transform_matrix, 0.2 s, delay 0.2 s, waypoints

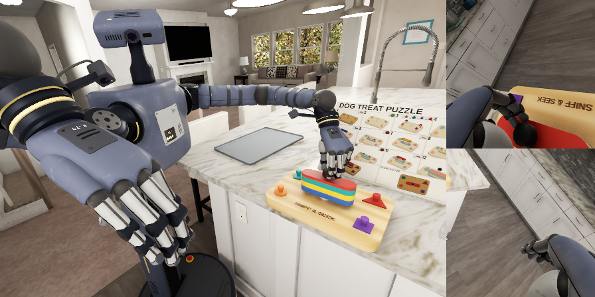R 366 -440 1233, 0 0 -100, 100 0 0, 96, tips 15 -12 123, 21 106 124, 4 106 125, -13 107 122, -28 104 102. L 618 59 1050, 0 1 -100, -37 93 1, 36, tips 15 -22 124, 24 -72 125, 6 -72 125, -10 -40 61, -22 -40 56. Base. Camera 540 -584 1409, -35 85 -40, 94 34 -9
right matrix: -0.001 1.000 -0.001 0.366 1.000 0.001 0.001 -0.440 0.001 -0.001 -1.000 1.233; gripper: 0.096; thumb: 0.015 -0.012 0.123; index: 0.021 0.106 0.124; middle: 0.004 0.106 0.125; ring: -0.013 0.107 0.122; little: -0.028 0.104 0.102
left matrix: -0.930 -0.367 0.002 0.618 -0.367 0.930 0.008 0.059 -0.005 0.007 -1.000 1.050; gripper: 0.036; thumb: 0.015 -0.022 0.124; index: 0.024 -0.072 0.125; middle: 0.006 -0.072 0.125; ring: -0.010 -0.040 0.061; little: -0.022 -0.040 0.056
base: 0.000 0.000 0.000

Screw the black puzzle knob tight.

right matrix: 0.000 1.000 0.000 0.366 1.000 0.000 0.001 -0.440 0.001 0.000 -1.000 1.233
left matrix: -0.519 -0.855 -0.001 0.618 -0.855 0.519 0.004 0.058 -0.003 0.003 -1.000 1.050; middle: 0.007 -0.073 0.125; ring: -0.010 -0.040 0.064; little: -0.022 -0.040 0.057
